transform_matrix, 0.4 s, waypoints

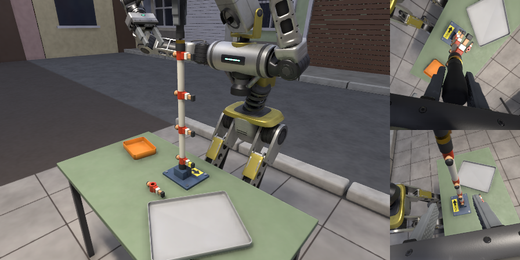R 358 -189 1157, 0 71 -71, 100 0 1, 60. L 358 -36 1229, 0 0 -100, 93 36 0, 34. Base. Camera 913 600 1224, -64 -65 -41, -71 70 1
right matrix: -0.007 1.000 0.001 0.358 0.705 0.004 0.709 -0.189 0.709 0.006 -0.705 1.157; gripper: 0.060
left matrix: -0.358 0.934 -0.001 0.358 0.934 0.358 0.000 -0.036 0.001 0.000 -1.000 1.229; gripper: 0.034
base: 0.000 0.000 0.000

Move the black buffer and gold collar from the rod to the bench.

right matrix: -0.007 1.000 0.001 0.358 0.706 0.004 0.708 -0.188 0.708 0.005 -0.706 1.157
left matrix: 0.435 0.901 0.000 0.359 0.901 -0.435 0.000 -0.035 0.000 -0.001 -1.000 1.229; gripper: 0.046
